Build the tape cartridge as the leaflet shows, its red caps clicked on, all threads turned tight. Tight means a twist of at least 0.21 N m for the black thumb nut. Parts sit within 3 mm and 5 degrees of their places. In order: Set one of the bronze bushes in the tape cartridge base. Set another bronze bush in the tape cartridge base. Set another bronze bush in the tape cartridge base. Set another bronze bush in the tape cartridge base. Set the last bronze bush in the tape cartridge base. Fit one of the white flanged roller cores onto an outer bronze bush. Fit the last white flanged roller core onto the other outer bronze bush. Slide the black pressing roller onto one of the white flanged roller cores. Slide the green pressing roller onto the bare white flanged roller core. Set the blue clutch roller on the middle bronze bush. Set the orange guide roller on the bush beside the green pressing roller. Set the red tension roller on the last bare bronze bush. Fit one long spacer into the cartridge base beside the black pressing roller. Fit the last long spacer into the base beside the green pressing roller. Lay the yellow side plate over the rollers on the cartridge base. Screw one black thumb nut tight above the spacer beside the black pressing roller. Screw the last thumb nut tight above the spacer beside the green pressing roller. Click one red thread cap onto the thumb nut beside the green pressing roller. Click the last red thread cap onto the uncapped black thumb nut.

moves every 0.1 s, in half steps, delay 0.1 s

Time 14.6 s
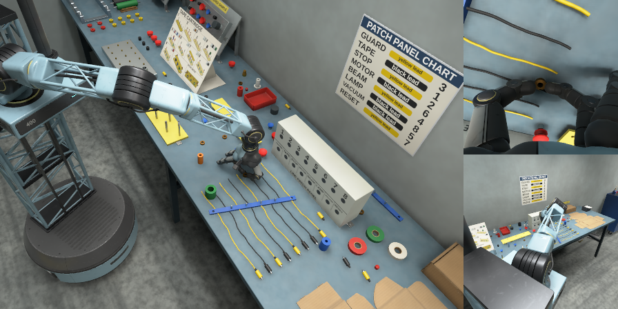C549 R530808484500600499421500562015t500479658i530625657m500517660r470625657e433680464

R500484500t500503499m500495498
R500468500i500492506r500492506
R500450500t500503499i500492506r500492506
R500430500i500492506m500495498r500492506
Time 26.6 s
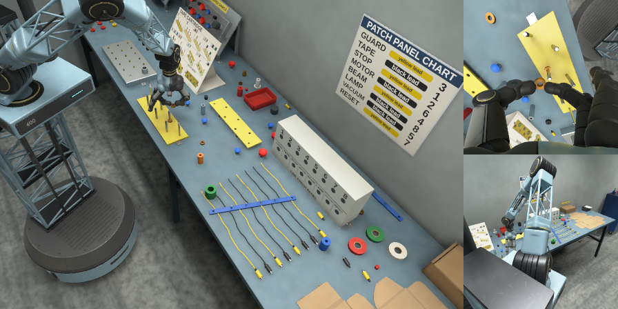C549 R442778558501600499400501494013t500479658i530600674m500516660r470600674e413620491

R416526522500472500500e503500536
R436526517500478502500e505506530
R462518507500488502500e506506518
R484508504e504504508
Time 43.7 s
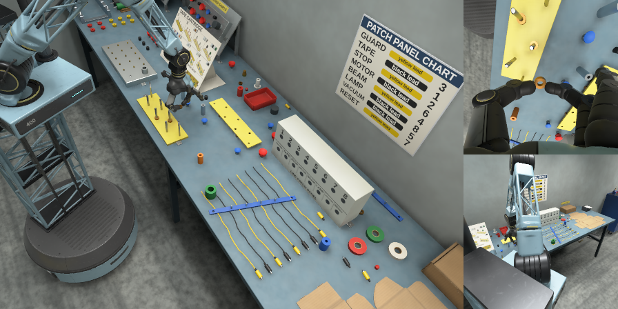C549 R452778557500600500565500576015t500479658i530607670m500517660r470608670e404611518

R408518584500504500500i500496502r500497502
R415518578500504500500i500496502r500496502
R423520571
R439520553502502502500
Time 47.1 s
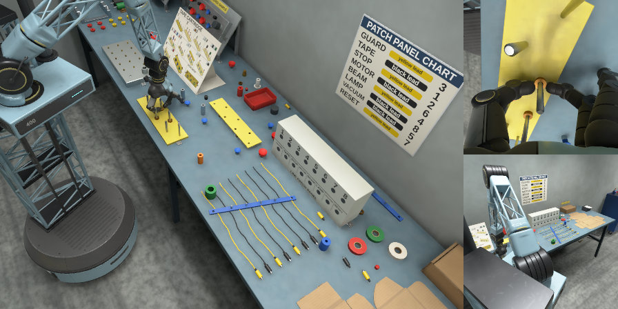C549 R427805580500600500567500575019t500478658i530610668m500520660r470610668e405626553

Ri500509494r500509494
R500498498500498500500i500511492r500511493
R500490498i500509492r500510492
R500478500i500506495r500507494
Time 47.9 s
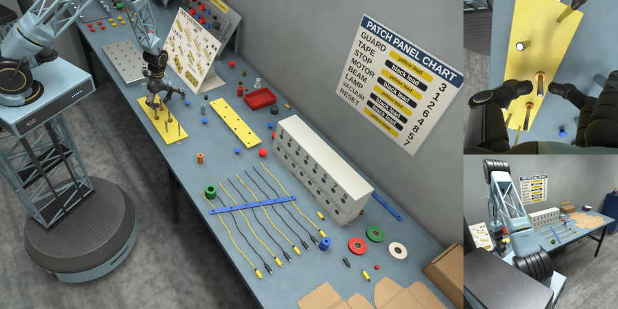C549 R427798580500600500566500575026t500474658i530625657m500524660r470624658e402620550

R501420458500518500500
R501428424500532500500
R504436404500540502500
R504440400500542502500i500501499
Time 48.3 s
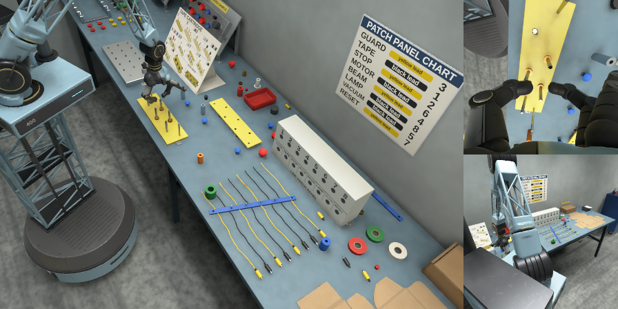C549 R427782572501600500574499567026t500474658i530624658m500524660r470624657e394607539

R504444400500542502500
R504444400498542500500
R504444398498542502500
R502446400500542502500i500502498
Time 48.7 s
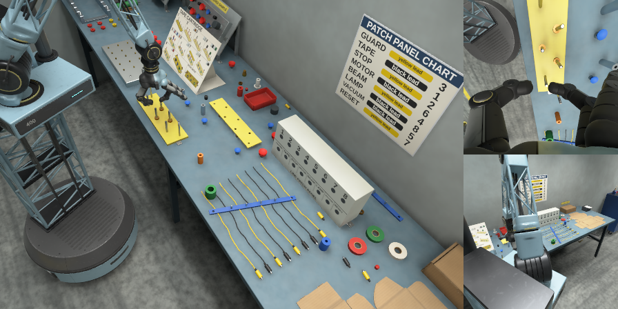C549 R427768549501600500592499538026t500474658i530623658m500524660r470624657e386596524

R502452404500540500500
R504458414498536500500
R501470434498528502500
R503480452498520502500
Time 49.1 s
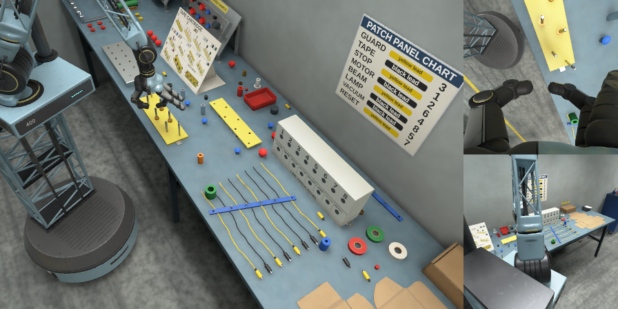C549 R427759530501600500599499511026t500474658i530623659m500524660r470624657e377588512

R500492474500510500500
R500496492
hold
hold
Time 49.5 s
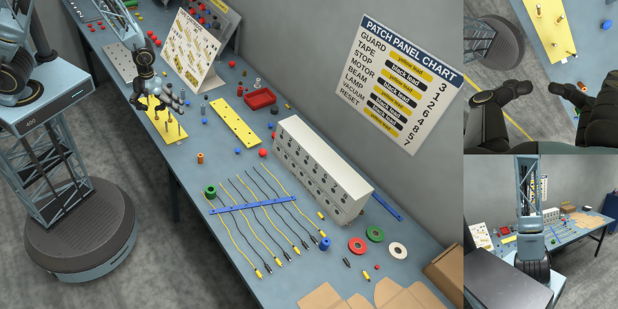C549 R427757525501600501600499505026t500474658i530623659m500524660r470625657e374587509

hold
B504500500
B511500500
B519500500
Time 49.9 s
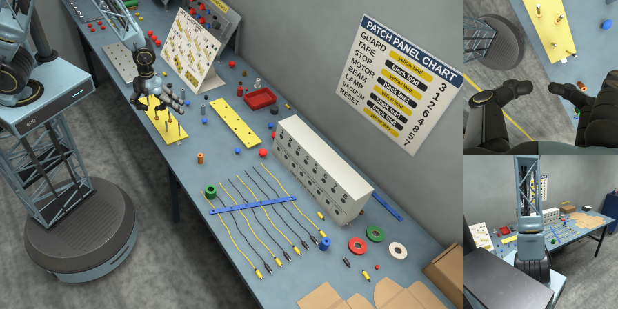C549 R428757525501600500600499505026t500474658i530623659m500524660r470625657e374587509

B527500500
B534500501
B541500501
B547500500
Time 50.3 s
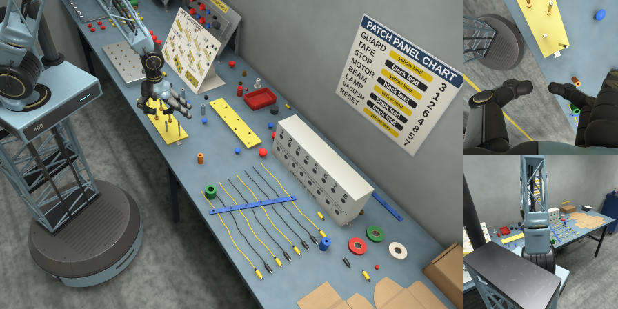C549 R438757519501600500600499505026t500474658i530623659m500524660r470625657e383587503

B553500500
B559500501
B564500501
B568500500
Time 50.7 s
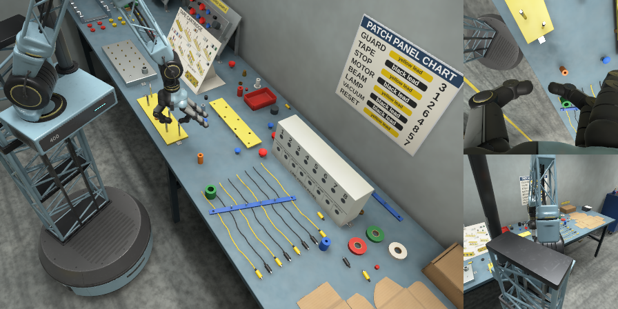C549 R457757506501600500600499505026t500474658i530623659m500524660r470625657e400587492

B571500500
B573500501
B575500501
B576500501
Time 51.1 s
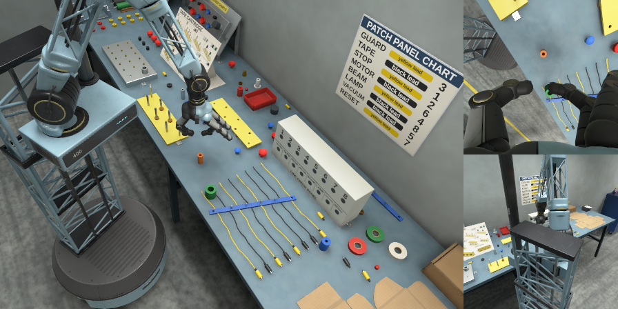C549 R478757492500600500600499505026t500474658i530623659m500524660r470625657e424587476

B576500501
B575500501
B574500500
B572500500
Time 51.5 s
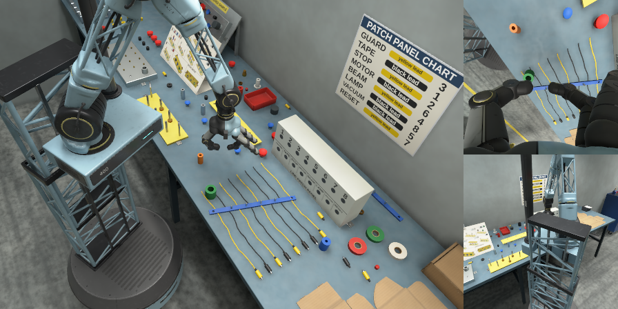C549 R507757473500600500600500506026t500474658i530623659m500524660r470625657e450587458

B569500500
B564500501
B560500501
B555500501
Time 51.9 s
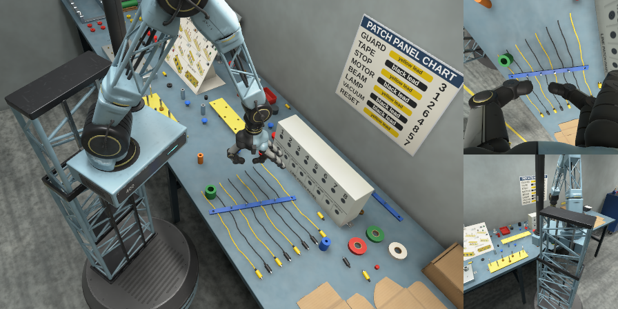C549 R530757458500600500600500506026t500474658i530623659m500524660r470625657e474587443

B549500500
B542500500
B535500500
B528500500
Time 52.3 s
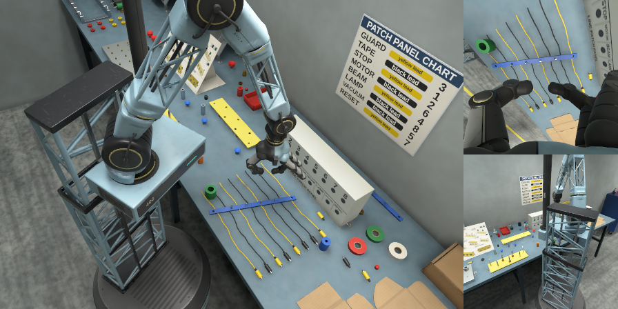C549 R547757447500600500600500506026t500474658i530623659m500524660r470625657e492587431

B521500500
B514500500
hold
B501500504
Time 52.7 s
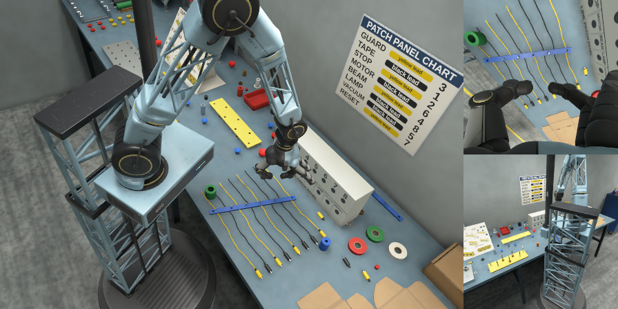C549 R553757443500600500600500506026t500474658i530623659m500524660r470625657e499587426

B500500510
B501500517
B501500524
B502500532
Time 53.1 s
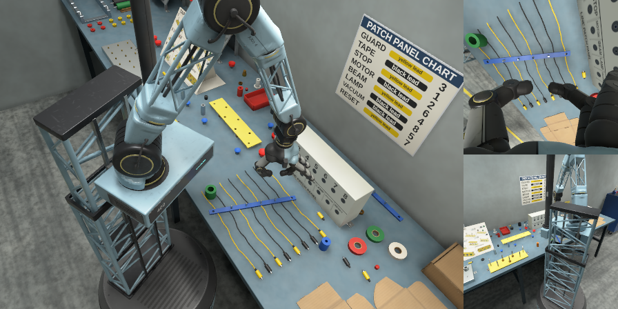C549 R553757447500600500600500509026t500474658i530623659m500524660r470625657e500587428

R498500502 B502500539
R500500502 B503500545
B503500551
B504500557
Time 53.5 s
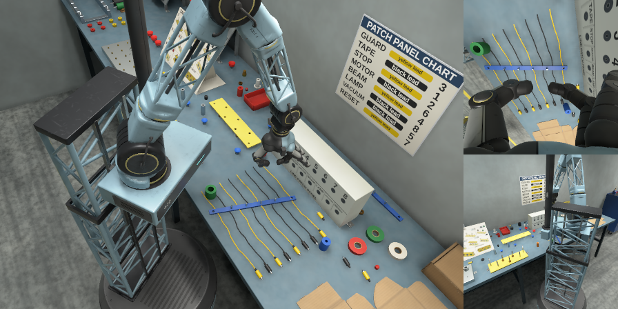C549 R551757461500600500598500520026t500474658i530623659m500524660r470625657e500587435

B504500562
B504500566
B504500571
R498500502 B505500575
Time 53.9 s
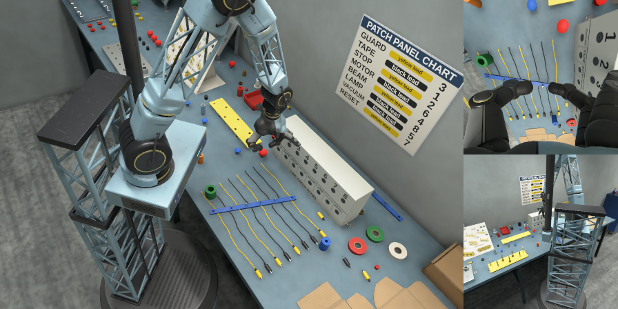C549 R544757481500600500593500538026t500474658i530623659m500524660r470625657e499587446

B505500578
B505500580
B505500582
B505500584
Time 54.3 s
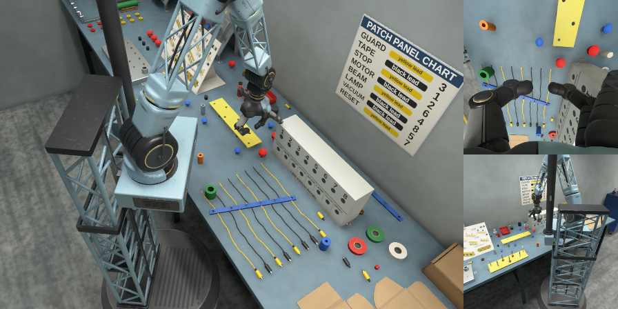C549 R531757505500600500582500557026t500474658i530623659m500524660r470625657e495587461

B505501585
B506500585
B506500583
B505500582
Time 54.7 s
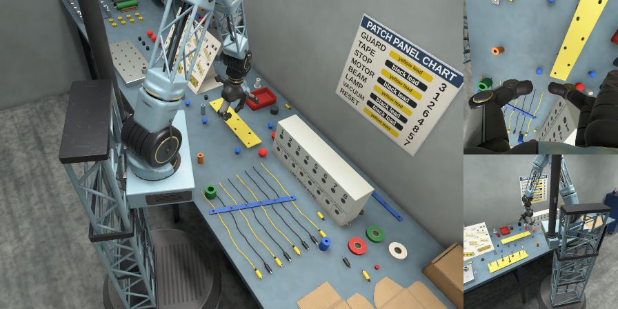C549 R511757527500600500566500575026t500474658i530623659m500524660r470625657e487587475

B505500580
B505500578
B505500575
B505500571
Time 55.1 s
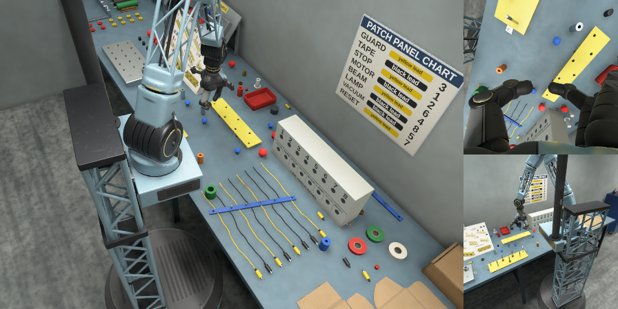C549 R488757542500600500547500588026t500474658i530623659m500524660r470625657e476587486

R500498498 B504500566
B504500561
B504500556
B504500550
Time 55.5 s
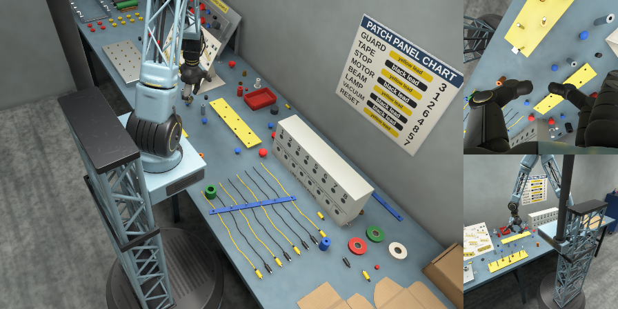C549 R467757550500600500530500595026t500474658i530623659m500524660r470625657e466587493

B503500544
B502500537
R502500500 B502500530
B501500523
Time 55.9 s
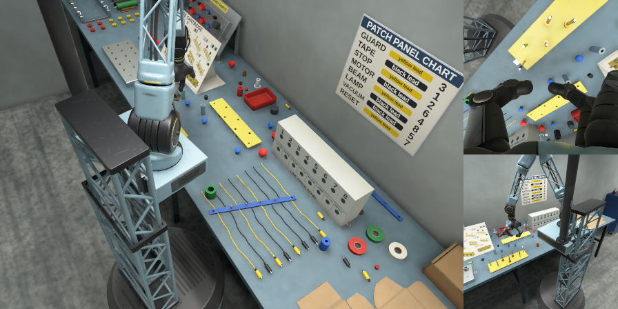C549 R455757553500600500519500598026t500474658i530623659m500524660r470625657e458587497

B501500516
R502500498 B501500508
hold
hold
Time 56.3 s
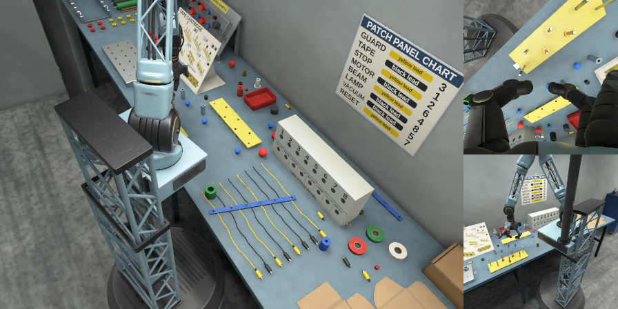C549 R449757554500600501514500599026t500474658i530623659m500524660r470625657e455587498

hold
hold
R526498506500504500500
R554494517498510500500
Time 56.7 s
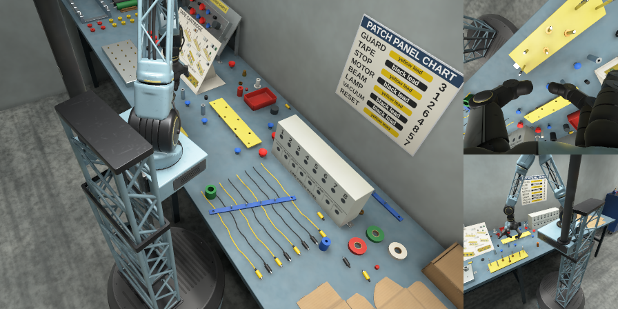C549 R449757554500600500514500599026t500474658i530623659m500524660r470624657e455587498

R582496528498514500500
R597500536500516500500
R607504544500518500500
R611504552500520500500
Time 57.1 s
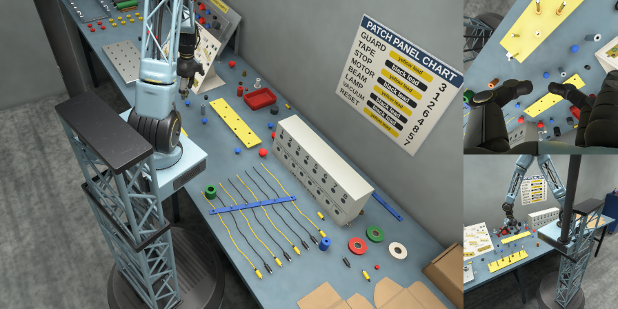C549 R464756559500600500522500597026t500474658i530623659m500524660r470624657e462588500

R607504560500522498500
R603506564502522498500
R599506570502520498500
R599508576502520500500
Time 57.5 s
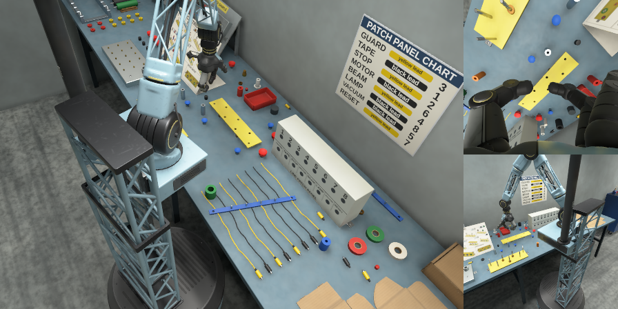C549 R489758572500600500539500592026t500474658i530623659m500524660r470625657e472594506

R592508584500520500500
R584510590500520498500
R574510595502520498500
R568510599502520498500
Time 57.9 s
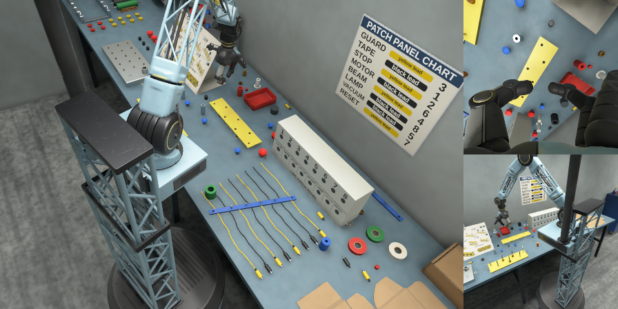C549 R505759587499600499550501587026t500474658i530623659m500524660r470625657e481603516

R562512605502520498500
R554512609502520498500
R546514613502520500500
R540516615502520500500
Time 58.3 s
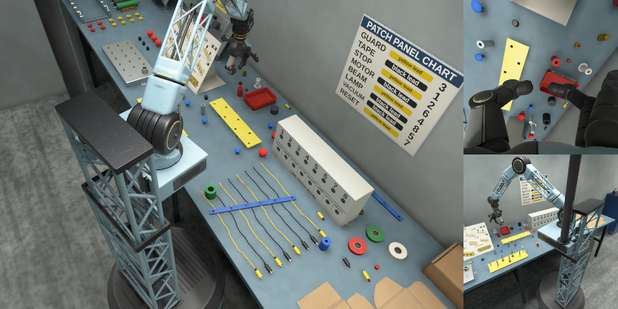C549 R520762611500600499564501577026t500474658i530623659m500524660r470625657e486617528

R534526615502520498500
R526536612502520498500
R520544602502518498500
R518550588502514498500
